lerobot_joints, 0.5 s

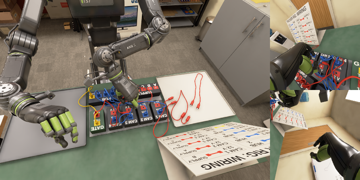R joints 54 22 -34 54 117 -40 -118, 733 -122 246, 81 34 -48, -1 82 57, 13, tips 15 27 124, 15 67 125, 6 43 74, -10 41 66, -22 39 59. L joints 67 10 -77 76 23 -100 104, 596 68 132, 12 2 -99, -71 -70 -10, 12, tips 17 -28 106, 18 -66 108, 6 -44 75, -10 -40 66, -21 -39 60. Torso joints 430. Base. Camera 848 23 625, -54 16 -82, 21 98 5
{"right_j1.pos": 54.4, "right_j2.pos": 21.8, "right_j3.pos": -33.6, "right_j4.pos": 54.0, "right_j5.pos": 116.8, "right_j6.pos": -39.8, "right_j7.pos": -117.7, "right_grip.pos": 14, "right_thumb_x.pos": 14.6, "right_thumb_y.pos": 26.9, "right_thumb_z.pos": 124.1, "right_index_x.pos": 15.0, "right_index_y.pos": 67.0, "right_index_z.pos": 125.3, "right_middle_x.pos": 6.0, "right_middle_y.pos": 43.2, "right_middle_z.pos": 74.4, "right_ring_x.pos": -9.8, "right_ring_y.pos": 40.5, "right_ring_z.pos": 65.6, "right_little_x.pos": -21.6, "right_little_y.pos": 38.7, "right_little_z.pos": 59.3, "left_j1.pos": 67.3, "left_j2.pos": 9.8, "left_j3.pos": -76.9, "left_j4.pos": 75.5, "left_j5.pos": 23.4, "left_j6.pos": -100.4, "left_j7.pos": 103.6, "left_grip.pos": 12, "left_thumb_x.pos": 17.2, "left_thumb_y.pos": -28.0, "left_thumb_z.pos": 106.4, "left_index_x.pos": 17.6, "left_index_y.pos": -66.0, "left_index_z.pos": 108.0, "left_middle_x.pos": 6.4, "left_middle_y.pos": -43.7, "left_middle_z.pos": 74.6, "left_ring_x.pos": -9.6, "left_ring_y.pos": -40.3, "left_ring_z.pos": 65.9, "left_little_x.pos": -21.2, "left_little_y.pos": -38.7, "left_little_z.pos": 59.6, "t1.pos": 430.0, "forward.pos": 0.0, "left.pos": 0.0, "turn_left.pos": 0.0}

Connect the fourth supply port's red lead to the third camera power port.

{"right_j1.pos": 54.4, "right_j2.pos": 21.8, "right_j3.pos": -33.6, "right_j4.pos": 54.1, "right_j5.pos": 116.8, "right_j6.pos": -39.8, "right_j7.pos": -117.6, "right_grip.pos": 14, "right_thumb_x.pos": 14.8, "right_thumb_y.pos": 27.1, "right_thumb_z.pos": 124.1, "right_index_x.pos": 14.7, "right_index_y.pos": 66.7, "right_index_z.pos": 125.2, "right_middle_x.pos": 6.0, "right_middle_y.pos": 43.2, "right_middle_z.pos": 74.6, "right_ring_x.pos": -9.9, "right_ring_y.pos": 40.5, "right_ring_z.pos": 65.5, "right_little_x.pos": -21.4, "right_little_y.pos": 38.7, "right_little_z.pos": 59.3, "left_j1.pos": 72.2, "left_j2.pos": 4.8, "left_j3.pos": -84.3, "left_j4.pos": 67.6, "left_j5.pos": 26.9, "left_j6.pos": -99.9, "left_j7.pos": 87.4, "left_grip.pos": 13, "left_thumb_x.pos": 17.1, "left_thumb_y.pos": -27.3, "left_thumb_z.pos": 106.3, "left_index_x.pos": 17.6, "left_index_y.pos": -65.8, "left_index_z.pos": 108.0, "left_middle_x.pos": 6.4, "left_middle_y.pos": -43.7, "left_middle_z.pos": 74.2, "left_ring_x.pos": -9.7, "left_ring_y.pos": -40.6, "left_ring_z.pos": 65.7, "left_little_x.pos": -21.0, "left_little_y.pos": -38.8, "left_little_z.pos": 59.6, "t1.pos": 429.5, "forward.pos": 0.1, "left.pos": -0.1, "turn_left.pos": 0.0}
